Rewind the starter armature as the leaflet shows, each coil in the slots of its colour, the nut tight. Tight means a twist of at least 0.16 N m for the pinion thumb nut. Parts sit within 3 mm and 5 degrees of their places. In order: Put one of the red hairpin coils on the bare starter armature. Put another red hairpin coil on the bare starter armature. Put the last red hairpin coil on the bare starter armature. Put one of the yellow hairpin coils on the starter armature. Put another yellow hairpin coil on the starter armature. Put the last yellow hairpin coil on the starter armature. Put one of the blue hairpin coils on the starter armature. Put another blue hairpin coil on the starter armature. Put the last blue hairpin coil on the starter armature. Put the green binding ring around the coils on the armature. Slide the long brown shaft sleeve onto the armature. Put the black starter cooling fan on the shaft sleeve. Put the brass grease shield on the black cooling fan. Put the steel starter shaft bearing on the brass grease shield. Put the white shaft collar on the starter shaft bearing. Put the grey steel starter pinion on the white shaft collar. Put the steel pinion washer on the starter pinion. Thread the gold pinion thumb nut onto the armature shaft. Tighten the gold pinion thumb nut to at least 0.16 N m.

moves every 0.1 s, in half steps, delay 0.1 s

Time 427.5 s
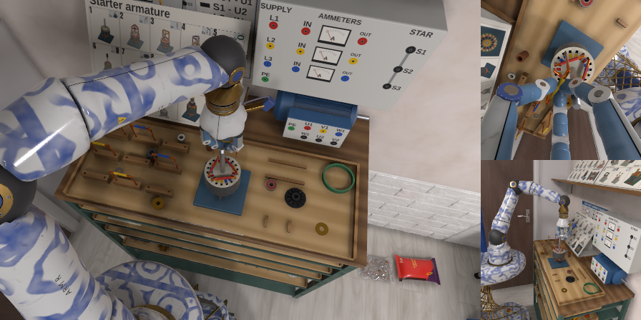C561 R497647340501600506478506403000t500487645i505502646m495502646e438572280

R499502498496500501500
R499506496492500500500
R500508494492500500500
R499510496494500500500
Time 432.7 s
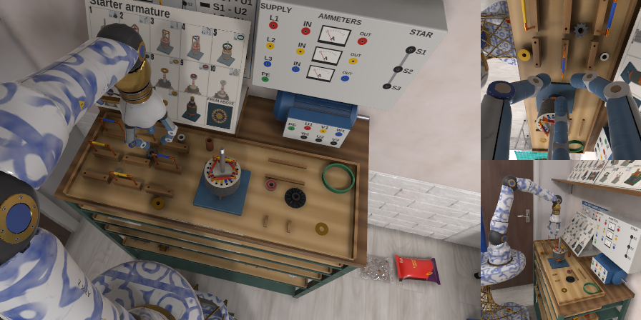C561 R451654346501600500542500591029t500477647i519511647m481511646e444566269

R429528474501438502500
R424538464501466502500
R425546458
R443546466
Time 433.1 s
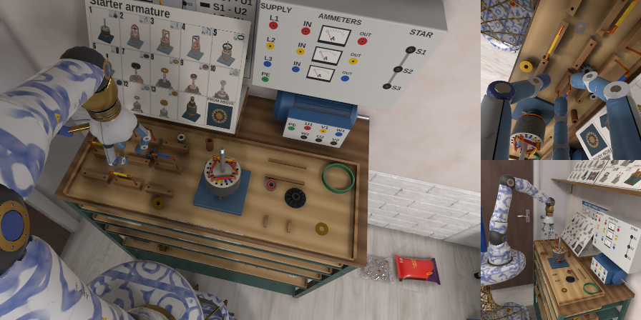C561 R437662340501600500522500598029t500477647i519511647m481511646e443565266

R469538477
R489522489
hold
R500500500
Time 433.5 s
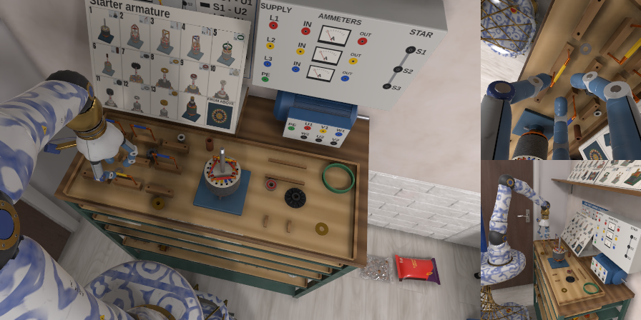C561 R432667337500600500522500598029t500477647i519511647m481511646e442566266

hold
R501502502
R501516502
R501530504t500501500i499500500
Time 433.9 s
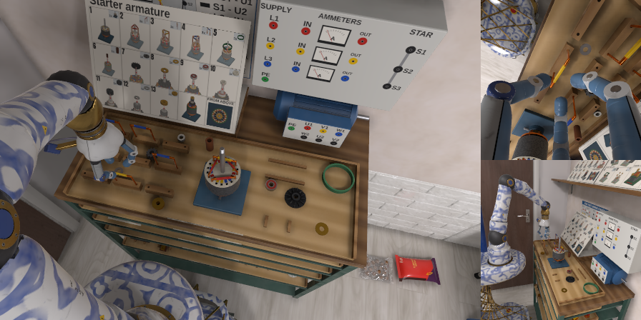C561 R433669337500600500522500598029t500477647i519511647m481511646e441566266

R501538504t500504498i495497498m504497498
R499536502t500502500i498499500m502499500
R501530502t500504500i496498500m503498500
R500520500t500503501m502499501e488506507
